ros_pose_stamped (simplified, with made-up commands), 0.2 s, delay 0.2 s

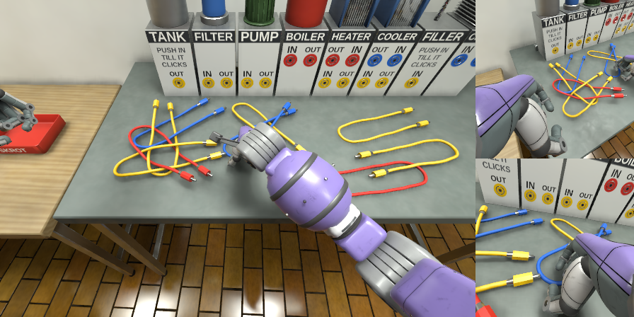R 536 9 16, 11 36 -93, 96 -29 0, 16, tips 17 25 106, 17 68 108, 6 43 74, -10 40 66. L 426 397 198, -26 -41 -87, -96 18 20, 15, tips 17 -26 106, 17 -68 108, 6 -43 75, -10 -40 66. Base. Head 0 52. Camera 142 0 502, 61 0 -79, 0 -100 0
right_pose: {position: {x: 0.5356, y: 0.0095, z: 0.0156}, orientation: {x: -0.790, y: -0.583, z: -0.153, w: 0.114}}
right_gripper: {position: 0.0155}
right_thumb: {thumb_x: 0.0168, thumb_y: 0.0252, thumb_z: 0.1061}
right_index: {index_x: 0.0171, index_y: 0.0681, index_z: 0.1075}
right_middle: {middle_x: 0.0061, middle_y: 0.0434, middle_z: 0.0742}
right_ring: {ring_x: -0.0101, ring_y: 0.0398, ring_z: 0.0660}
left_pose: {position: {x: 0.4256, y: 0.3974, z: 0.1976}, orientation: {x: 0.637, y: -0.728, z: 0.074, w: 0.241}}
left_gripper: {position: 0.0152}
left_thumb: {thumb_x: 0.0174, thumb_y: -0.0257, thumb_z: 0.1064}
left_index: {index_x: 0.0174, index_y: -0.0682, index_z: 0.1077}
left_middle: {middle_x: 0.0061, middle_y: -0.0435, middle_z: 0.0746}
left_ring: {ring_x: -0.0100, ring_y: -0.0402, ring_z: 0.0658}
base: {forward: 0.0000, left: 0.0000, turn_left: 0.000}
head: {pan: -0.001, tilt: 0.909}

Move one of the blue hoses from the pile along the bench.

right_pose: {position: {x: 0.5391, y: 0.0186, z: -0.0033}, orientation: {x: -0.786, y: -0.588, z: -0.152, w: 0.115}}
right_gripper: {position: 0.0152}
right_thumb: {thumb_x: 0.0167, thumb_y: 0.0251, thumb_z: 0.1062}
right_index: {index_x: 0.0170, index_y: 0.0681, index_z: 0.1076}
right_middle: {middle_x: 0.0061, middle_y: 0.0434, middle_z: 0.0744}
left_pose: {position: {x: 0.4257, y: 0.3977, z: 0.1973}, orientation: {x: 0.638, y: -0.728, z: 0.075, w: 0.241}}
left_thumb: {thumb_x: 0.0171, thumb_y: -0.0263, thumb_z: 0.1059}
left_index: {index_x: 0.0173, index_y: -0.0683, index_z: 0.1078}
left_middle: {middle_x: 0.0061, middle_y: -0.0431, middle_z: 0.0746}
left_ring: {ring_x: -0.0100, ring_y: -0.0401, ring_z: 0.0658}
head: {pan: 0.000, tilt: 0.909}
